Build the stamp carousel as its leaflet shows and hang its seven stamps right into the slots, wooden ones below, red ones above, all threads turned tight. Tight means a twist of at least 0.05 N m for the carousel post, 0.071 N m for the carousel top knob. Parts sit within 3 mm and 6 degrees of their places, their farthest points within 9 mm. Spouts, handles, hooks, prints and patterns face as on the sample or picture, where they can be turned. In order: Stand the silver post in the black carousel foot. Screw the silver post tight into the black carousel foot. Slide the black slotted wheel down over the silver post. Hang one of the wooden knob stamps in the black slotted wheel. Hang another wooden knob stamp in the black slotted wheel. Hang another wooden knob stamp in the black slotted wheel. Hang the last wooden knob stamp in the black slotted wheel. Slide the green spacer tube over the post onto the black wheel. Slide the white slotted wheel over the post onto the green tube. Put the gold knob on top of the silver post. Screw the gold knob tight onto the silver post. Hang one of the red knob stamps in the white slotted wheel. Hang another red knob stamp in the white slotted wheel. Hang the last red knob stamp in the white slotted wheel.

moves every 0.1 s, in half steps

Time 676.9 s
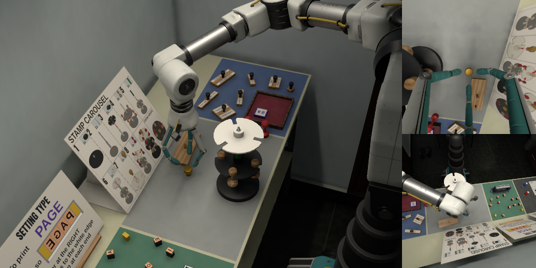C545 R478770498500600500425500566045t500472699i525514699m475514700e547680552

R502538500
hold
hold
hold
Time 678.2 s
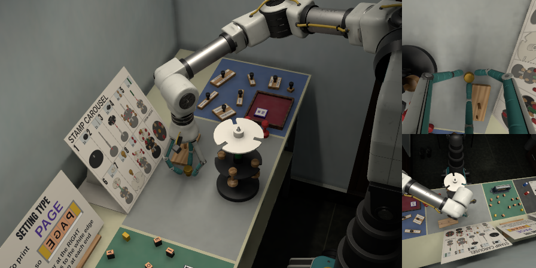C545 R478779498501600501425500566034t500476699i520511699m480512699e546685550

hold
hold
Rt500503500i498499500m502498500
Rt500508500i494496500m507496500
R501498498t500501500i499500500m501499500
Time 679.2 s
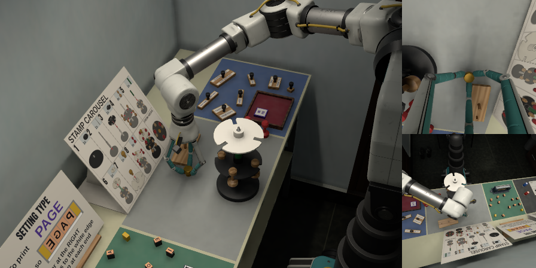C545 R478779498501600501425500566022t500482699i515509699m485509699e546685550

R500462498
R500440498500496500500m510494497
R496408499500484500500i490494497
R493378497500468500500t500508498i489493496m511493496
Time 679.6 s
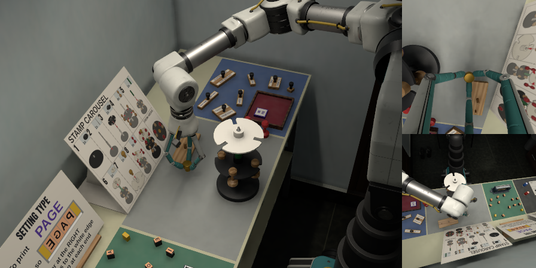C545 R478772498501600501424500565022t500483699i515509699m485509699e546681551

R497356495500452500500t500509497i487493495m513493495
R506346492500440500500
R522346489500434500500
R535346484500432498500m513492495
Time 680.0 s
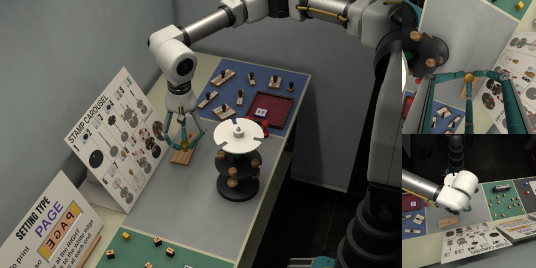C545 R478753497500600500411500545022t500483698i515509699m485509699e546670554

R552352478500430498500e515424521
R565358472501432498500
R579366469502432500500
R591376467500432500500
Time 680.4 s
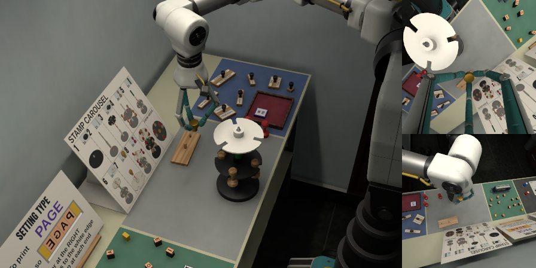C545 R487727494500600501400500504022t500483698i515509699m485509699e549658557

R606394463500432498500
R616414459500432498500
R616450461501438498500
R605482465501446498500
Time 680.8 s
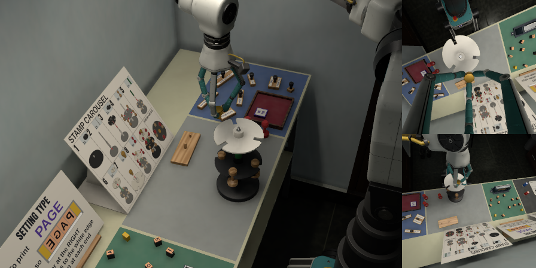C545 R504713488499600500405500468022t500483698i515509699m485509699e553652561

R578514474501462498500
R549530482500476498500
R524532490
R511526493
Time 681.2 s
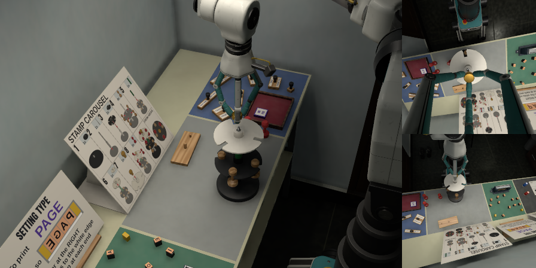C545 R514716486500600501412500452022t500483698i515509699m485509699e555654562

hold
R503506497500500498500
R501502498
hold
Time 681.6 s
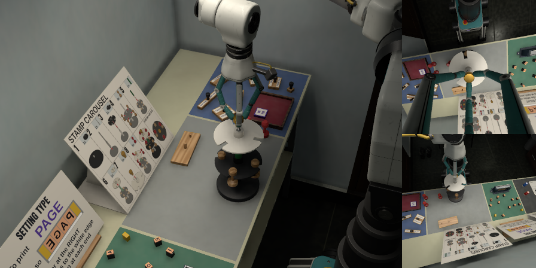C545 R515718485501600500412501452022t500483698i515509699m485509699e556656562

hold
hold
hold
R501500498500500502500
R502504500
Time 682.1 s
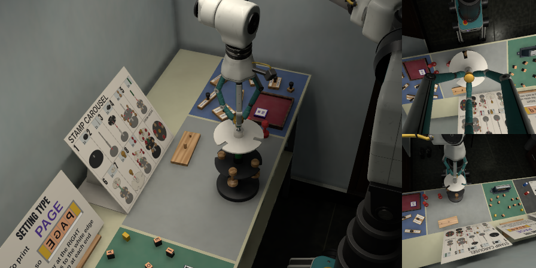C545 R514719485501600500412501452022t500483698i515509699m485509699e556656562

R502508500
R502512500500500502500e510502506
R501514498
R501512498t500508498i487492496m514493495
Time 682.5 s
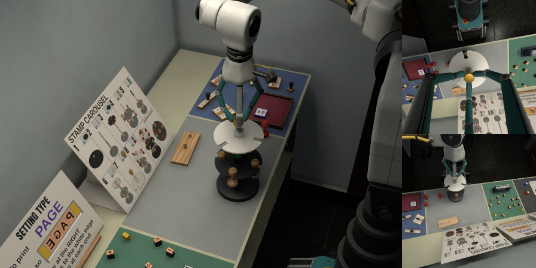C545 R514721486500600500412500452022t500483698i515509699m485509699e556656563

R501510498
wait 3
R500498498
R500494498
R501490498
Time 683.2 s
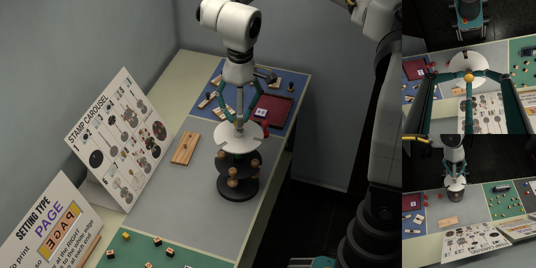C545 R515721486500600500412500452022t500482699i515508699m485509699e556657563

R501488498
hold
hold
R501490496
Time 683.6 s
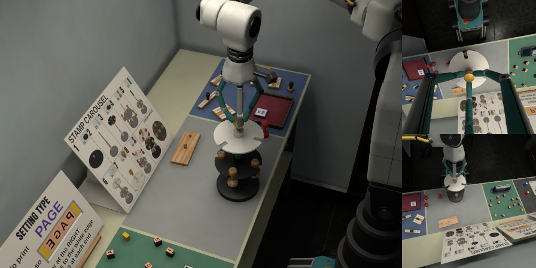C545 R515721486500600500412500452022t500482699i515508699m486509699e557656563

hold
Ri486493494m512493495
hold
hold
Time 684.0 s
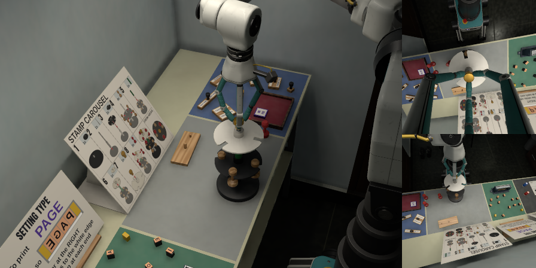C545 R514720486500600500412500452022t500482699i515508699m485508699e556656563

R501498498
R500500498
R500504500
R500508500
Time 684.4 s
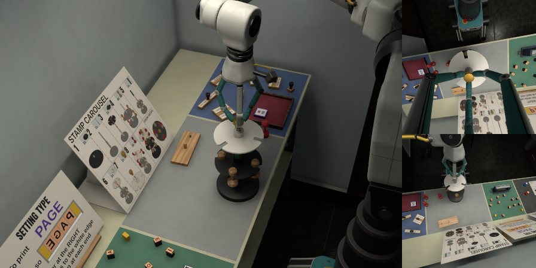C545 R514720486500600500412500452022t500482699i515508699m485508699e556656563

R500508498
R500506498
R500504498
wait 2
R501500498m512495496
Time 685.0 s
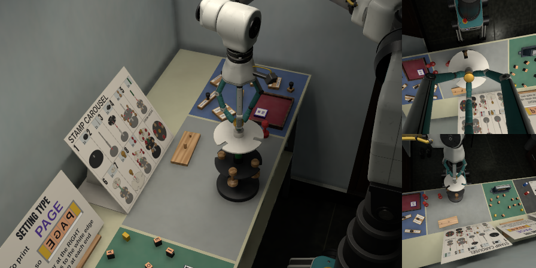C545 R514721486500600500412500452021t500482699i515508699m486508698e556657563

R501498498
R501494498
R500492498
R500490498
R500488498
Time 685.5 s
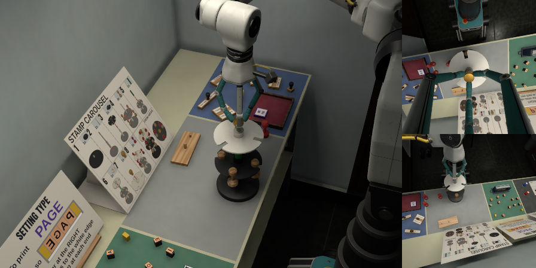C545 R514721486500600500412500452022t500482699i515508699m486509698e557657563

hold
hold
hold
hold
R501498496
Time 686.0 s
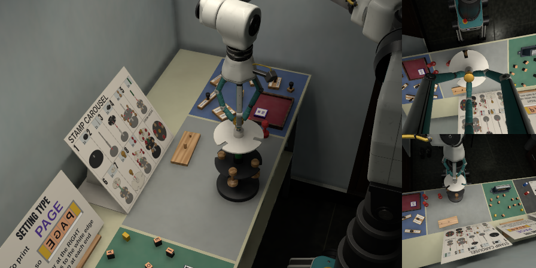C545 R514720486500600500412500452022t500482699i515508699m486509699e557656563

R499500496
R499504496
R499508496
R499510496
